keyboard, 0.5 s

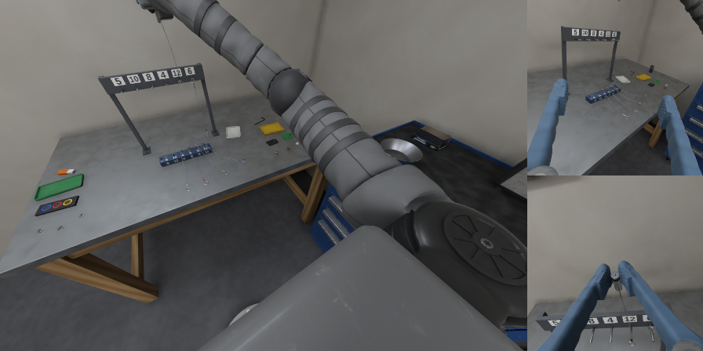R -326 36 735, -51 17 84, 86 0 52, 10. L -530 244 169, 34 9 93, 94 0 -35, 124. Camera 566, 0 73 68, 100 0 0

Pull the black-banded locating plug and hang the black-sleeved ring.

R> x10
